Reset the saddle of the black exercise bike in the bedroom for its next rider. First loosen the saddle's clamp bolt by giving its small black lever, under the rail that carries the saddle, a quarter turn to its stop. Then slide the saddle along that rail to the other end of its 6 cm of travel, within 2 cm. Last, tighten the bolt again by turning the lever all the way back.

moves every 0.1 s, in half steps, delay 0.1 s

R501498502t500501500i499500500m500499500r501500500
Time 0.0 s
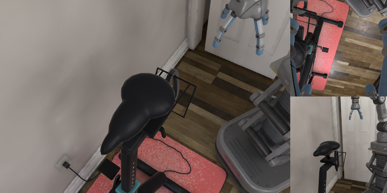C558 R542628372499600500543500410126t500427623i572500623m500572623r428500623e607588384

R499508498501500504500t500512500i488500500m500488500r512500500
R496522493503500510500
R491544486506500517500t500511499i490500499m500490499r510500499
R486568477511500526500t500507499i490500499m500490499r510500499
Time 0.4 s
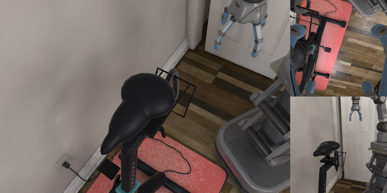C558 R540633370493600503543506410108t500439623i561500624m500561624r439500624e610587384

R484586470512502532500t500506500i489500500m500489500r511500500
R481592468514502535500t500505500i488500500m500488500r512500500
R479592469514500537500t500505500i488500500m500488500r512500500
R477592470512500536500t500506500i490500500m500490500r510500500
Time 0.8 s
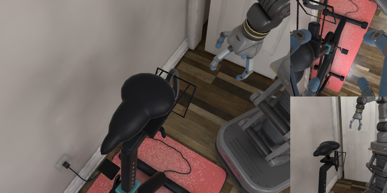C558 R535653363468594513538526411088t500446623i548500623m500548623r452500623e614586383

R477592470512500536500t500508500i495500500m500495500r505500500
R477594470514500537500t500509500i496500500m500496500r504500500
R477594470514500535500t500505500i499500500m500499500r501500500
R477596468512500536500t500505500i487500498m500487498r513500498
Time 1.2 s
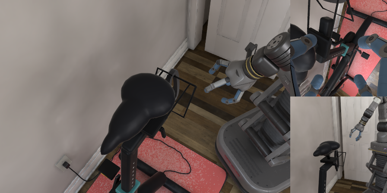C558 R530673357445580522529543415073t500455623i542500623m500542623r458500623e607588375

R475596470512502536500t500504500i499500500m500499500r501500500
R475594470512502538500t500509499i488500498m500488498r512500498
R474594471512500538500t500501500i505500501m500505501r495500501
R472592471512500538500t500499500
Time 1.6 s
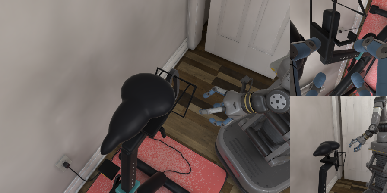C558 R523697349424558530514559420062t500461623i536500623m500536623r464500623e592601357

R469594475512500538500i507500501m500507501
R467594477512500538500
R465592482512500538500
R461594485512500538500
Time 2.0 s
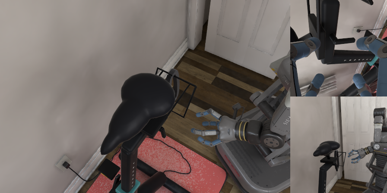C558 R516718343412533534496568426069t500459623i541500623m500541623r459500623e581630340

R460586494511500534500
R458572505510500530500
R462552512508500525500
R471532514506500519500
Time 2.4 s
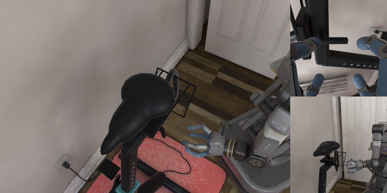C558 R507732344407512536482570431069t500459623i541500623m500541623r459500623e576659338

R484514509
R494502506501502504500
hold
hold
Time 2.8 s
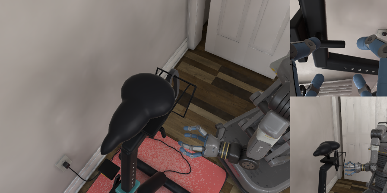C558 R506733344407509537480571432069t500459623i541500623m500541623r459500623e576664339

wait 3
R499496504
hold
hold
R499496503t500501500i499500500m500499500r502500500
R489496504t500505500i495500500m500495500r505500500
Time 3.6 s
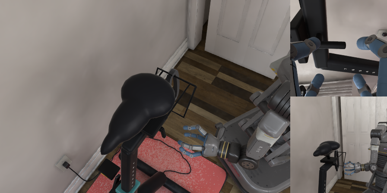C558 R506733345407509537480571432069t500459623i541500623m500541623r459500623e575664340

R475496506
R455498511500502500500t500505500i495500500m500495500r505500500
R442498515500504500500t500505500i495500500m500495500r506500500
R446498516t500505500i495500500m500495500r506500500
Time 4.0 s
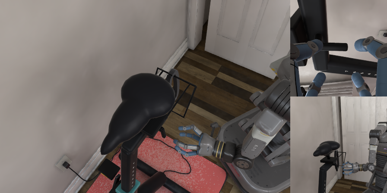C558 R498733346408509538479571433059t500464623i536500623m500536623r464500624e572666344

R457498516t500505500i495500500m500495500r506500500
R471498514t500505500i495500500m500495500r506500500
R482500510t500505500i495500500m500495500r506500500
R491500505t500505500i495500500m500495500r506500500
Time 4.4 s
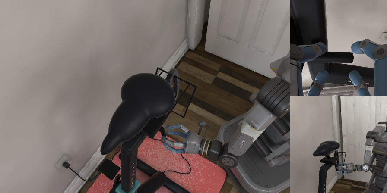C558 R490733349408509539478571433047t500470623i531500623m500531623r471500624e570669347

R497498503t500505500i495500500m500495500r506500500
R499496503t500505500i495500500m500495500r506500500
R499496503t500505500i495500500m500495500r506500500
R499498503t500505500i495500500m500494500r506500500
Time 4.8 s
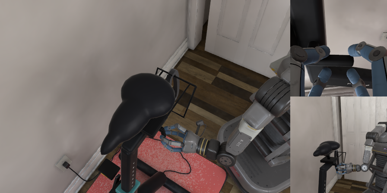C558 R488733349408509539478571433035t500476623i525500623m500525623r477500624e570670348

R499498504t500505501i494500500m500494500r506500500
R499498504t500501500i494500500m500494500r506500500
Rt500499500i494500500m500494500r506500500
R501498502504500499500i494500499m500494499r502500499
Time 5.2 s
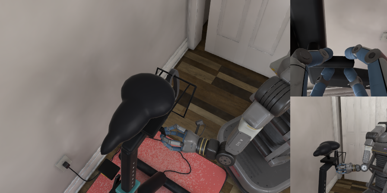C558 R488733349408509539478571433026t500480624i519500624m500519624r483500624e570670348

R502498506510500492500t500501499i498500499m500498499r503500498
R505496509517500488500t500512495i485500493m500486493r516500492
R508496512524500484500t500520490i474500484m500474484r527500483
R509496514527500481500t500524486i469500478m500465474r534500475
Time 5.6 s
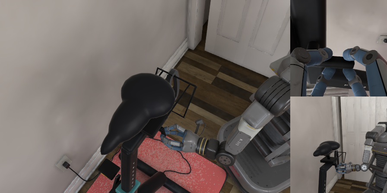C558 R488733350409510539483578440023t500482622i515500622m500518624r485500623e569668348

R511496515530500477500t500523485i470500477m500464471r534500473
R511494515530500477500m500464472
R511494515531500479500m500465474r533500474
R511492513531500479500t500522486
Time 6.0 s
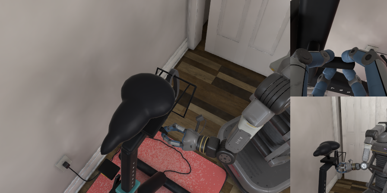C558 R490732352411516543498592461021t500483622i515500622m500517623r486500623e569664347

R511492513530500477500
R511490513530500477500
R511490513533498479500
R511490513531498479500
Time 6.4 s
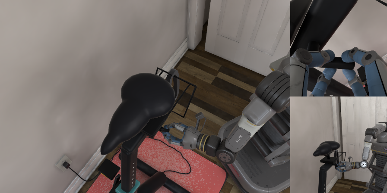C558 R491731354414520547511597479021t500483622i515500622m500517623r486500623e568660347

R510488511531500479500
R510488511530500477500
R508486512530498477500i470501478m499465473r533501474
R508486510530498477500
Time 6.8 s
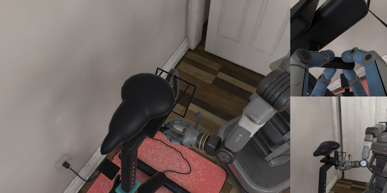C558 R492729355417522551526597501021t500483622i515500622m500517623r486500623e569658347

R508486510531498479500
R507484508531498479500
R507484508530500477500i470501478m499465472r533501474
R506484506530500477500i470501478m499465472r533501474
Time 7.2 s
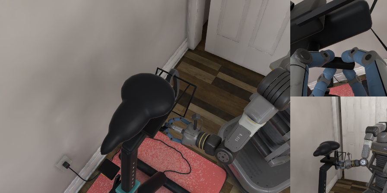C558 R493727356421522557542587525021t500483622i515500622m500517623r486500623e569657346

R506484506530498477500i470501478m499465472r533501474
R504482507530498477500i470502478m499465472r533502474
R504482505529498480500i470502479m499465472r533502474
R504484505527500481500t500522487i470502479m499465472r533502474
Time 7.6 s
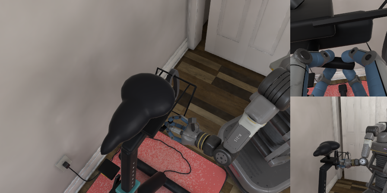C558 R493725357424521561553574541021t500483622i515500622m500517623r486500623e569657346

R503484503523500482500i470502479m499465472r533502474
R503486503518498486500i470502479m499465472r533502474
R503490503512498492500i470502479m499464472r533502474
R503492503505500496500i471502479m498464472r533502474
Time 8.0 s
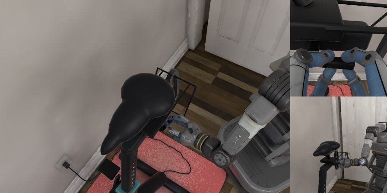C558 R493723357426520564561561552021t500483622i515500622m500517623r486500623e569658346

Ri471502479m498464472r533502474
R503492503501500497500i471502479m498464471r533502474
Ri471503479m498464471r533502474
Ri471503479m498464471r533502474
Rt500517490i477502485m498471480r527502482
R503494503494500502500t500506497i492501496m499489495r510501495
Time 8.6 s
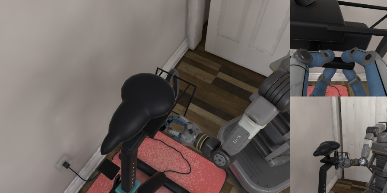C558 R493723357426519565561560552021t500483622i514500622m500517623r486500623e569658346

R503498503489500506500t500499500i501500500m500501500r499500500
R508498499t500496500i503500500m500503500r497500500
R515500493498498501500t500495500i505500500m500505500r496500500
R523500480498496501500t500482500i519500500m500517499r480500499
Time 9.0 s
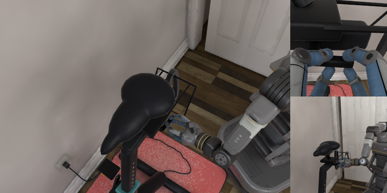C558 R495723356425520563559564549028t500479622i518500622m500521624r483500624e570657345

R524498469496494499500t500480500i521500500
R509482457491490499500t500488500i515500500m500512499r485500499
R491464448489486499500t500498500i506500500m500504500r494500500
R476450445487484500500t500503500
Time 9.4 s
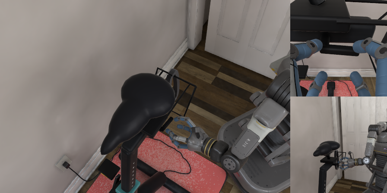C558 R497720347421524556555567550059t500463623i536500623m500535623r465500623e573652342

R462446449487482500500i499500500
R452452461487484500500
R446464476489486499500
R448482496494490500500
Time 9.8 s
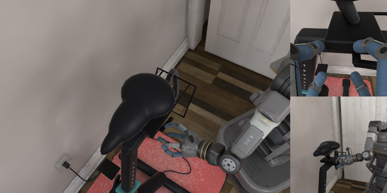C558 R487711337415528545550571550056t500465623i535500623m500534623r465500623e572646343

R457498510
R471506514
R483504512
R492500509
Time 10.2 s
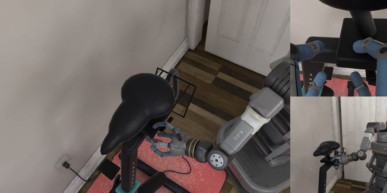C558 R479711339414529543549571550056t500465623i535500623m500534623r465500623e570650345

hold
R501498502
hold
hold
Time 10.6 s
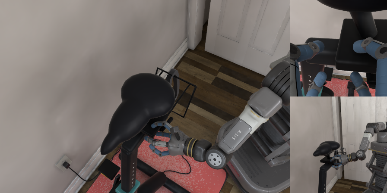C558 R479711339414529543549571550056t500465623i535500623m500534623r465500623e569650346

Rt500504501i496500501m500495500r505500500
R499498504
R497498505498502501500t500504500i496500500m500495500r505500500
R497498503t500506500i495500500m500495500r505500500
R497498503t500506500i494500500m500495500r505500500
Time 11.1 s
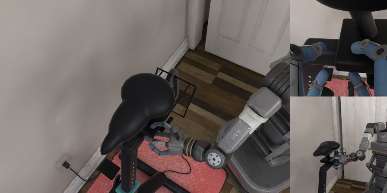C558 R478711339414529543549572549046t500470623i531500623m500529623r470500623e569651346

R497500505t500505500m500495500r505500500
Rt500505500i495500500m500495500r505500500
R499498503t500505500i494500500m500494500r505500500
R499498503t500505500i497500500m500499500r505500500
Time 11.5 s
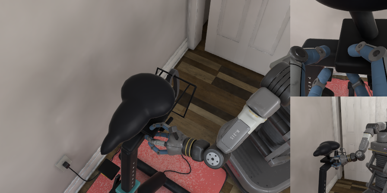C558 R478712340414529543549572550034t500478623i525500624m500525624r477500623e569651346

R497498503t500505500i500500499r505500500
Rt500505500i500500499m500500499r505500500
Rt500505500r506500500
R499498504t500505500r506500500
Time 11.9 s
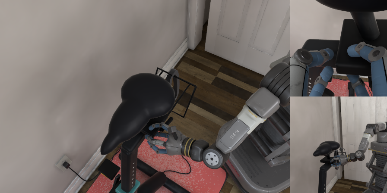C558 R477712340414529543549572550028t500484623i526500623m500525623r482500624e569652346

Rt500505500r506500500
R502498506t500505500r506500500
R505498509t500505500r506500500
R509498516t500501499
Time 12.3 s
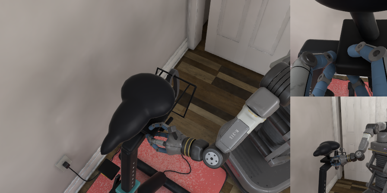C558 R477712340414529543549572550025t500487624i526500623m500525623r487500624e569651346

R516498524t500511494i486500495m500486495r515500492
R521498533t500520487i473500487m500473486r527500480
R524498536t500526481i465500478m500465478r535500470
R524500536t500522484i465500478m500466478r531500474
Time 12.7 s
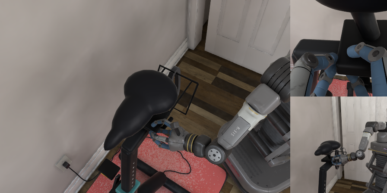C558 R480712345414528543548572550016t500494620i524500623m500523623r494500620e568646348

R523500532t500517487i465500477m500465476r525500479
R522500529t500516488i466500479r524500480
R519500525m501465476
R516500522i466501478m501465476r524501480
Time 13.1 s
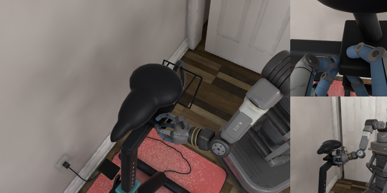C558 R484712350414528543548572550016t500494620i524500622m500523623r494500620e568642349

R514500518t500516489i466501479m501465477r524501481
R511500515i466501478m502465476r524501481
R508500512t501516489i466501478m502465476r524501481
Rt501516489i466502478m502466477r524502481
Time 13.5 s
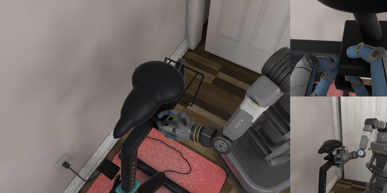C558 R485712352414528543548572550016t500494620i524500622m500523623r494500620e568641350

Rt501516489i466502478m502466477r524502481
Rt501515489i466502478m503465476r524502481
Rt501515489i466502478m503465477r523502482
R507500508t501515489i466502478m503466477r523502482
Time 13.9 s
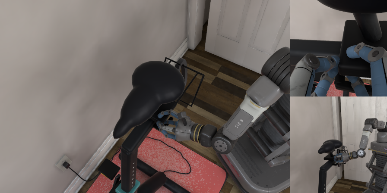C558 R485712352414528543548572550016t500494620i524500622m500523623r494500620e568641350

Rt501512492i473502485m502473484r518502487
R506500506t500504497i490501496m501490496r507501496
R505498503t500499500i501500500m500501500r499500500
R511496501t500497500i503500500m500503500r497500500
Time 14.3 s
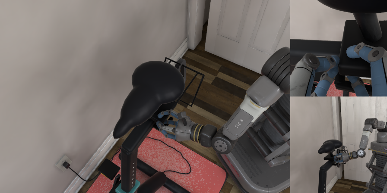C558 R485712351414528543549572550018t500493621i524500623m500524623r493500621e568641350

R518494496t500495500i505500500m500504500r495500500
R530490490500504500500t500480501i518500501m500515500r477500501
R541490484502508499500t500475500i513500500m500516499r473500500
R550506486506514500500t500478500i506500500m500513499r478500500
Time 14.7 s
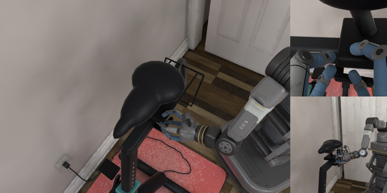C558 R492711349416528547551571549054t500471622i537500623m500538623r472500622e571639347

R553528493509518503500t500492501i497500500m500501500r491500501
R539550508511520503500t500500501i494500500m500493500r499500501
R516558524509520503500t500503501m500491500r502500501
R494546533507516502500m500493500
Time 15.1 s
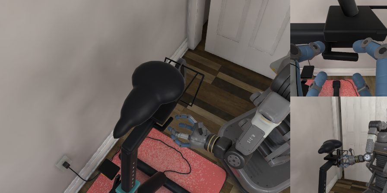C558 R499720351423523559556569547055t500467623i533500623m500536623r467500623e572651342

R481526533504510501500
R481512525
R487502517
R492498509
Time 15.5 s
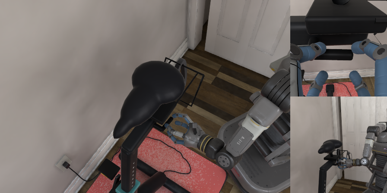C558 R495724356425521563558568545050t500468623i532500623m500532623r468500623e570657345

hold
hold
hold
hold
